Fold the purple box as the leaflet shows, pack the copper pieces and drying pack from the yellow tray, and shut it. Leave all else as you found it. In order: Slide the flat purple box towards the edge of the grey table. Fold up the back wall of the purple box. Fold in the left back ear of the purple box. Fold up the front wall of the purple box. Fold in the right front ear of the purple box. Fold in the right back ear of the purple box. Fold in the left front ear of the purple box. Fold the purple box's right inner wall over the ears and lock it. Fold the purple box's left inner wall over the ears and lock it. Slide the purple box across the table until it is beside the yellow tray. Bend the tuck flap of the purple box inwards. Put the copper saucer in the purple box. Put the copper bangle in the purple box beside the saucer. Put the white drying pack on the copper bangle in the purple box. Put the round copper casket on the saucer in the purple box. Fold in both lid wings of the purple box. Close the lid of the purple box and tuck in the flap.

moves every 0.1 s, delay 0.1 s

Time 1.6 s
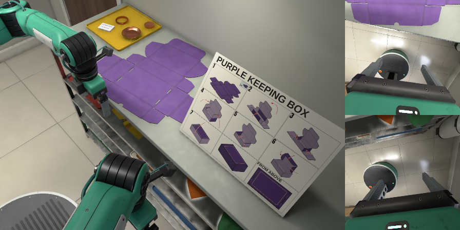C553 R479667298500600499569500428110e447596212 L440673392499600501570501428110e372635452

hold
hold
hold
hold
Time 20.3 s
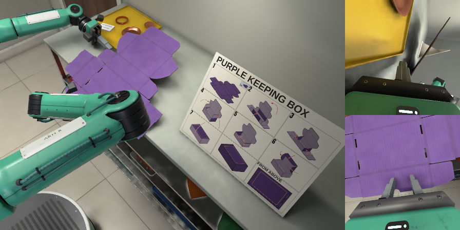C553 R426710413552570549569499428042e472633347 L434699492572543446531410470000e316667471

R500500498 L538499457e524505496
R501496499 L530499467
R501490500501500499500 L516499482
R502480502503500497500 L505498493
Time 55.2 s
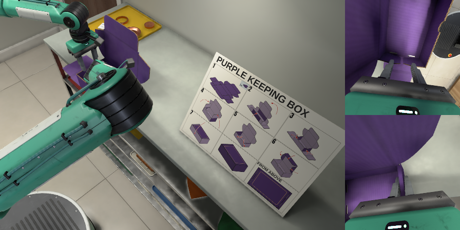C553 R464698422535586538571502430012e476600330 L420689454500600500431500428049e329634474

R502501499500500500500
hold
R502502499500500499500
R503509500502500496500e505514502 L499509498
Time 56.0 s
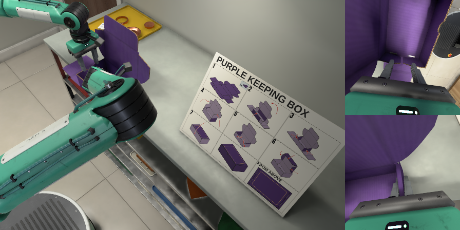C553 R465701422542581542571500429010e478606330 L420689453500600500431500428049e330634474

R502517501 L502509497499501500500
hold
hold
L500509498500500501500
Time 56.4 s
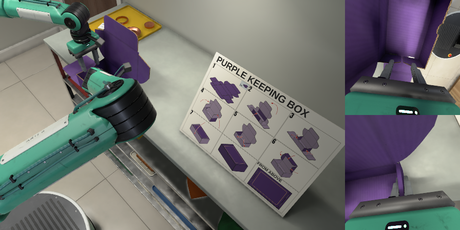C553 R465701422542580542571500429009e478607330 L421689453500600500430500428049e331634474

hold
hold
hold
R502513500 L499502499
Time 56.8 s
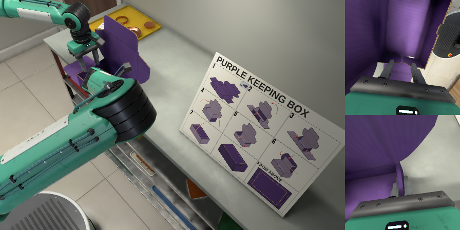C553 R465701422542580542571500429009e478607330 L421689453500600500430500428049e331634473

R502510500 L499495500
R502507501 L499488500
R502505501 L499484500
R502504501 L499489499
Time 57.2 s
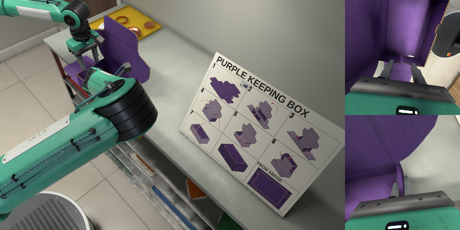C553 R465701422542580542571500429009e478607330 L420686453499600500430499428050e331633473

hold
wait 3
R502505500502500498500 L500500500
hold
L500501500
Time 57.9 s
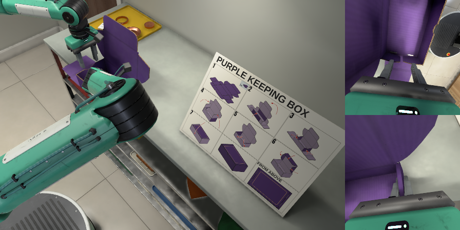C553 R465701422542580542571500430009e478607330 L420684453499600500430499428050e331632473

hold
L500500500
hold
L499500501499497500460
L494500506494484499460
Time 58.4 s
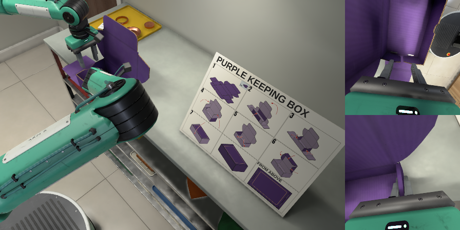C553 R465701422542580542571500430009e478607330 L420684453499600500430499428050e331632474

L488500512489470499460e479507505
R502506501 L487501514486463498500e473508506
L491501512486463497500e473509505
R502507501 L495503508486464497500e476510504
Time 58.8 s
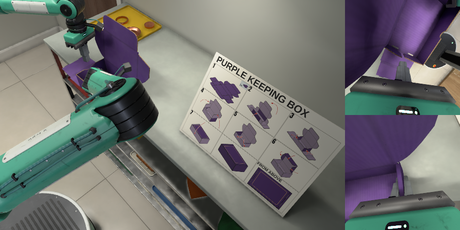C553 R465701422542580542571500430009e478606330 L416684457504599487461489408000e322634475

L499504506486464497500
L503508505485463496500
R502507500 L505514505485462495500
R502508500 L506519504486462494500
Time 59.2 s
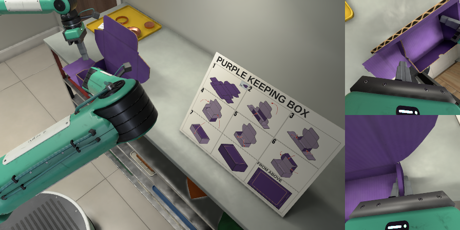C553 R465701422542580542571500430009e478607329 L416686461521594472513469406000e312640476

L507520502487464493500e475514499
L509520497487469491500
L512519491489474490500
L519514484495481490500
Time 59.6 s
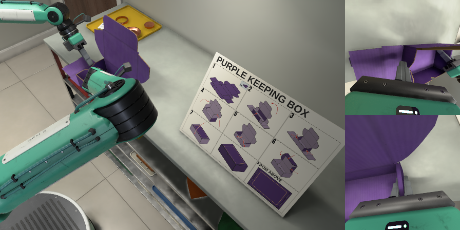C553 R465701422542580542571500430009e478607330 L419695461546584471552448432000e301646476

L526507479501487490500
L529502482504492492500
L529501489505494495500
L527500498506495497500
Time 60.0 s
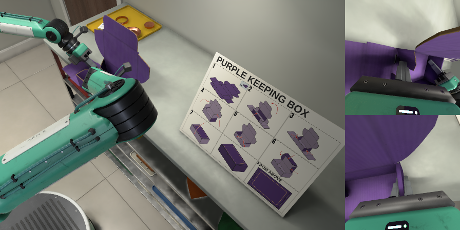C553 R465701422542580542571500430009e478607330 L427699455562576480557439445000e302651476

L522499503505496498500
L513499503503498499500
L504499499502500501500
L497494491502502506500
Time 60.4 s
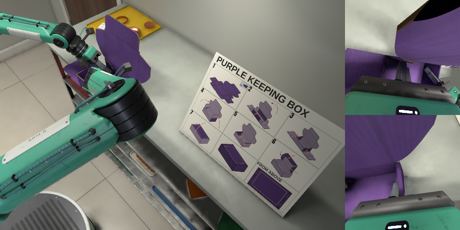C553 R465701422542581542571500429009e478607330 L437699454566575490559441444000e310651475

L491487481502505511500e514481501
L485472482501506513500
L478461489499505511500
L468464500496504507500
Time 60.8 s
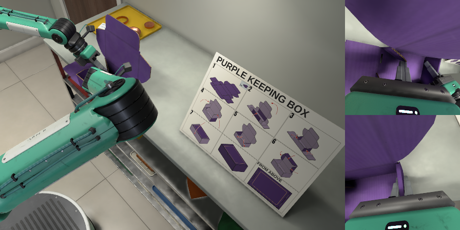C553 R465701422542581542571500430009e478606330 L434693449555583488562450440000e314644476

L458475510494504504500
L446485521491503499500
L438492530490503496500e428505493
L439498531490502496500e432502489
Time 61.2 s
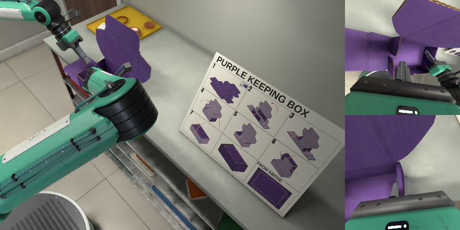C553 R465701422542581542571500430009e478606330 L417681452550584479562448441000e298641476

L446504528490501497500
L452516524490498499500
L456526523490495500500
L460537521490492501500
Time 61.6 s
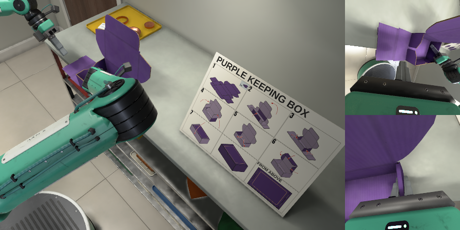C553 R465701422542581542571500430009e478607330 L395682463553578468558438447000e271642470

L465541518490491502500
L479527510494494502500
L493510503498498501500
hold
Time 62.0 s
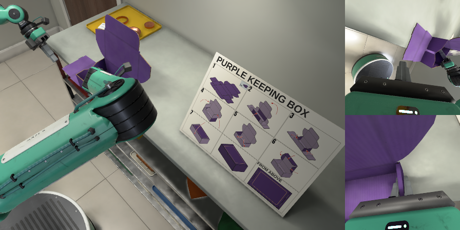C553 R465701422542581542571499430009e478607330 L378698472556574463565433464000e260645465

hold
hold
hold
L501498499
L502498499
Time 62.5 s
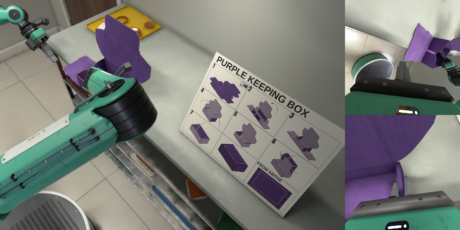C553 R465701422542581542571500430009e478607330 L378698472556574463565433464000e260645465

hold
hold
hold
L501521499
L502540498
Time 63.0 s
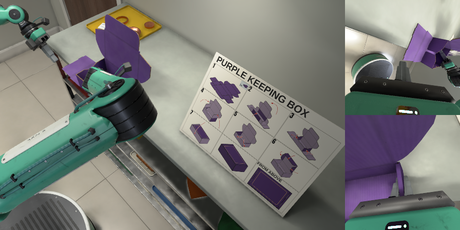C553 R465701422542581542571500430009e478607330 L378698472556574463565433464000e260645465

L505534496500499500500e510506504
L509516494500499500500e510504504
L514503491e512503505
L515496488e513504505
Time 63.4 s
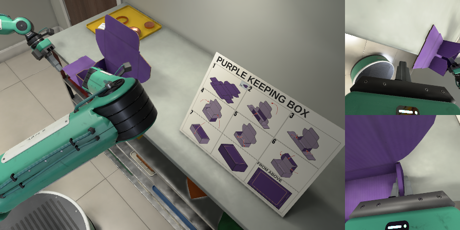C553 R465701422542581542571500430009e478607330 L380710471557574463565433465000e263648466

L512481491e506498503
L507472494
L506474498
L510484502
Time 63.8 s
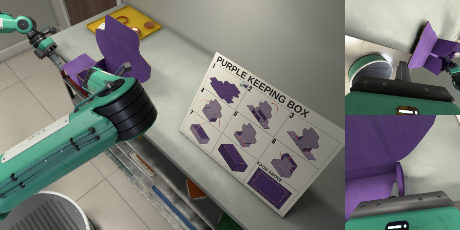C553 R465701422542581542571499430009e478607330 L385704468556574463565433465000e265647467

L520493515500499499500
L531497528501498498500
L533498531501498496500
L530495526501498494500e524504507
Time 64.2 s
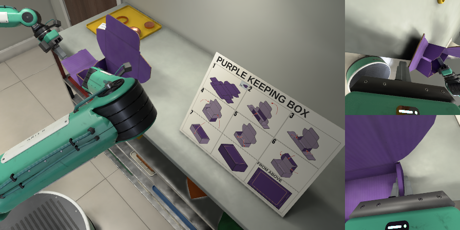C553 R465701422542581542571500429009e478607330 L392700474558573464565432465000e272648470

L523486513499498489500
L519476500497498485500
L517471490498497483500
L519469484501497484500
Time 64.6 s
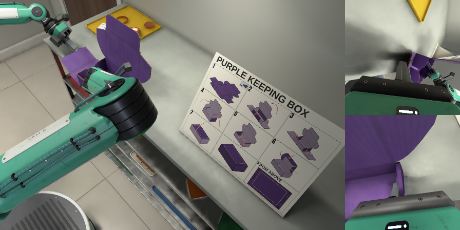C553 R465701422542581542571500429009e478607330 L403695481569563464555422468000e278650471

L524475477506498489500
L528482473510499495500
L530492470512498501500
L528498473511497505500e528484509
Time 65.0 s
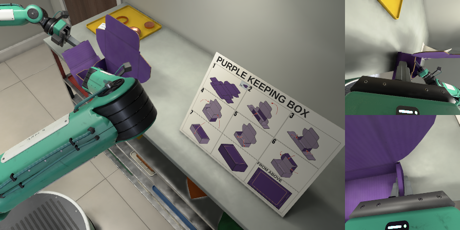C553 R465701422542581542571500430009e478607330 L413684472579553471542417463000e278650472

L518500483507497504500
L506500494
L500501499500500500500
hold
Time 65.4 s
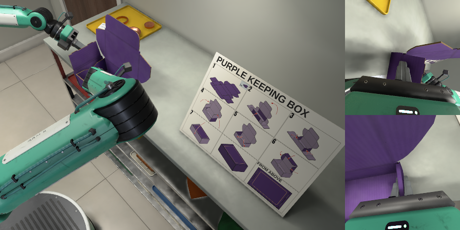C553 R465701422542581542571500430009e478607330 L420684465578560480547424456000e285645474

hold
hold
hold
L500500499500500500540
L501500499500500500540
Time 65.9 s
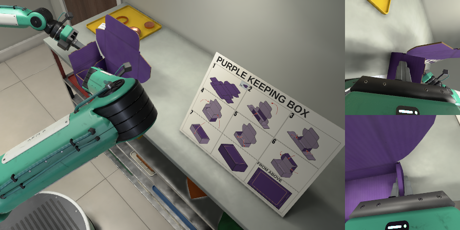C553 R465701422542581542571500430009e478607330 L420684465578559479547423456000e285646474

L501499499500500500540
L501499499500500500525
hold
hold
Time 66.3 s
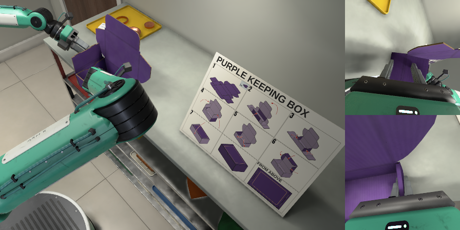C553 R465701422542581542571500430009e478607329 L420684465578559479547423456050e285646474

L506498494502500501500
L516497484506499504500
L522501478510499508500
L519509480513499513500
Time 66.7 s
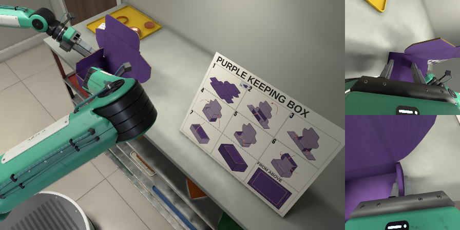C553 R465701422542580542571500430009e478607329 L424683461575563483550428452050e289644475

R502508500 L513514486516500516500
L507515492517500518500
L504515496517500518500
L503517497517500517500e540486498
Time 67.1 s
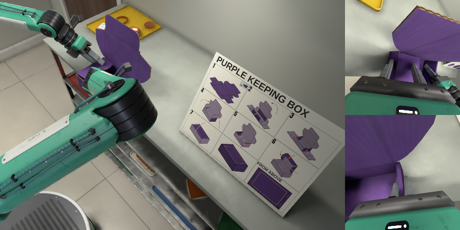C553 R465701422542581542571500430009e478607330 L429688457558581500565454439050e305639477

L502518498517500517500e541484496
L501518499518500517500e542487494
L500517500517500516500
L498513502517500517500
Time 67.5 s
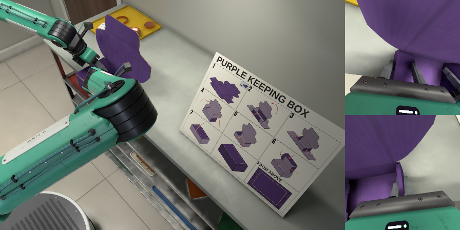C553 R465701422542581542571500430009e478607330 L430694456540590520571483432050e322632475

L498509502513500514500
L499503501507500507500
hold
L499500500500500500497
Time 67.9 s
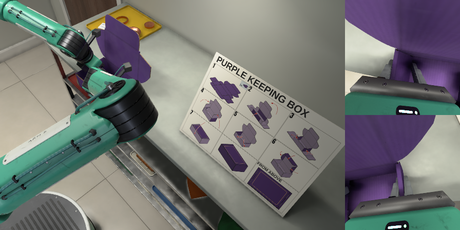C553 R465701422542581542571500430009e478607330 L429698456523590536572509431051e333629473

hold
hold
hold
hold
L498501501502500501493
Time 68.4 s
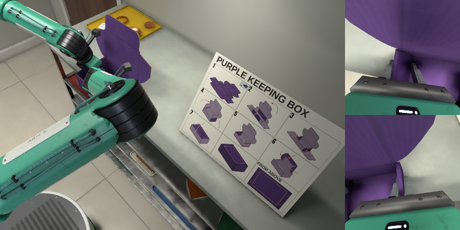C553 R465701422542581542571500430009e478607329 L429698457523590536572509431048e333629473

L497502503503500502500
L497502502503500502493
L496501503503500501500
L497502502503500501493
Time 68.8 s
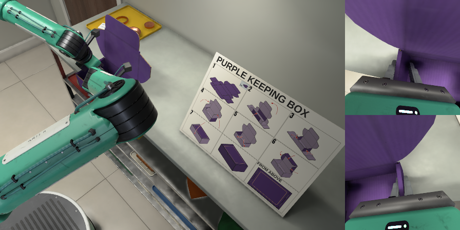C553 R465701422542581542571500430009e478607330 L428699458522590539572512431035e333629473

L497501503502500500500
L497501503502499499493
L497501504502499498500
L498502504500499496493
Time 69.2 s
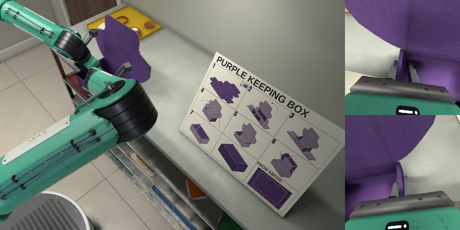C553 R465701422541581542572500430009e478607329 L427698458524589540571511431027e331629473

L498501504499499493500
L498501504499499492493
L499501504498499493500e487502503
L499501504499499496493e492501502
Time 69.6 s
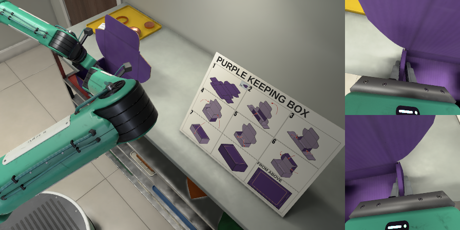C553 R465701422541581542572500430009e478607329 L426698459534587537572501431016e326631475

L499500504500500498500e496501501
L499500503500500500497
L499500502501499500500
hold
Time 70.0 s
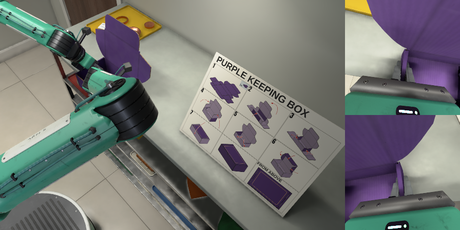C553 R465701422541581542571500430009e478606330 L426698459536586535572498431010e323631475

hold
R500500500500500500500 L500500500500500500500
hold
hold
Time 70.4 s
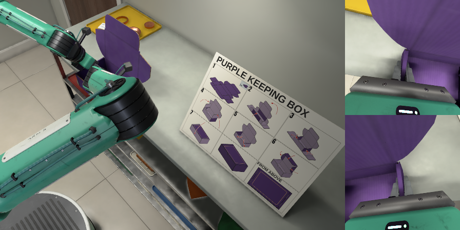C553 R465701422540582541572500430009e478606330 L426698460536586536572498431009e323631475

hold
hold
R501503498503501497500 L499501501
R502506497505501495500
L499502502
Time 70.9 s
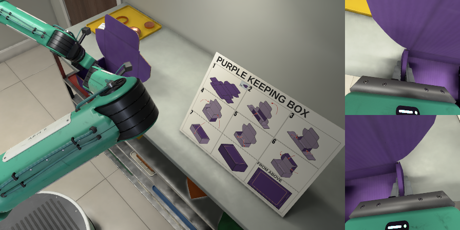C553 R465701422541581542572500430009e478606330 L426698460537586536572498431010e323631475

hold
hold
L500510503503500498500
L501517504506500495500
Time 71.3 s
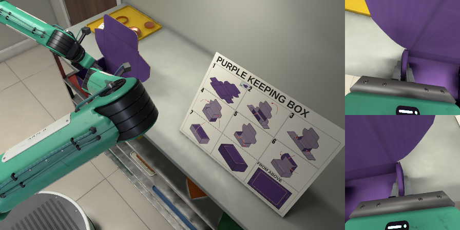C553 R465701422542579544571500430009e478606330 L426698460537586536572498431009e323631475

L501520504506499495500
L500519503504499496500
L500516503503499498500
L499517503
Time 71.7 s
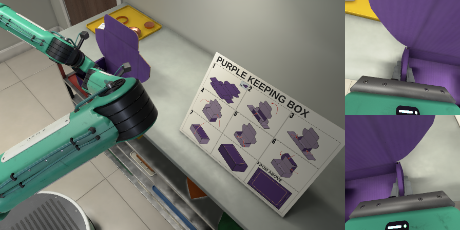C553 R465701422542580543571500430009e478606330 L427701460542581542572499430010e323635475

hold
hold
hold
hold
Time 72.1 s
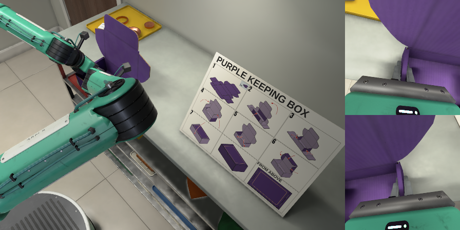C553 R465701422542580543571500430009e478607330 L427701460542581542572499431009e323635475

hold
R501505497 L499512502
R501502498 L499507501
R501499498 L500503501503499498500
R501496498 L500498500
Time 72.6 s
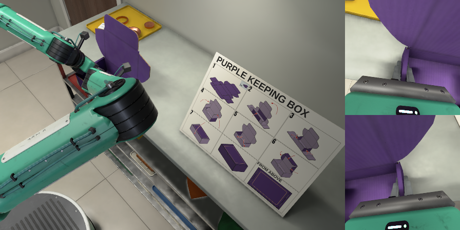C553 R465701422542580543571500430009e478606330 L427701460541581542572500430009e323635475

R501493499 L500494500e501495499
R500491499 L500491500
L499492499
L499496499
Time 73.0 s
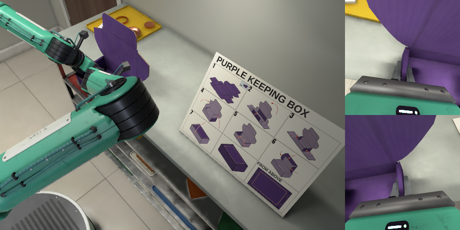C553 R465699422544578544571500430009e478605329 L427700460542580543572500431009e323633475

hold
hold
hold
L500500499500500500496
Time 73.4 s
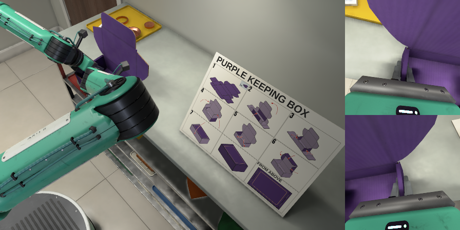C553 R465698422544578545571500430009e478605329 L427698460543579544572500431009e323633475

R500499498 L499500499500500500508
R500500497
hold
L500499500
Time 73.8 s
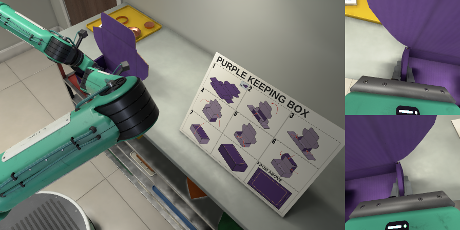C553 R465698422544578545571500430009e478605329 L427698460543579544572499430009e323633475

hold
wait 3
B502500500
B510500499
B521499498
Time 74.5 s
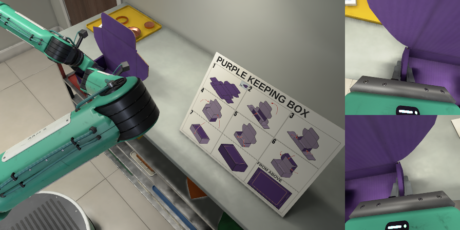C553 R465698422544578545571500430009e479605329 L427698460543579544572500430009e323633475

B531499497
B539499497
B546499496
B550499496
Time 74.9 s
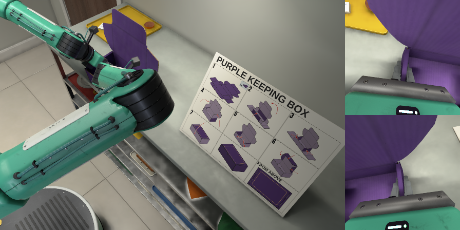C553 R475699429545578545570500429009e488605336 L438699468543579543571500430009e333633484

B552499496
B551499496
B547499496
B540499496
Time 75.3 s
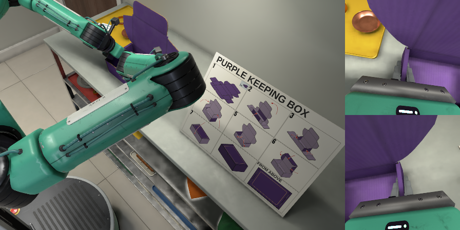C553 R493699443545578544570500428009e504605349 L456699482544579543570500429009e352633499

R498497497 B532499497
B523499498
B513500499
hold
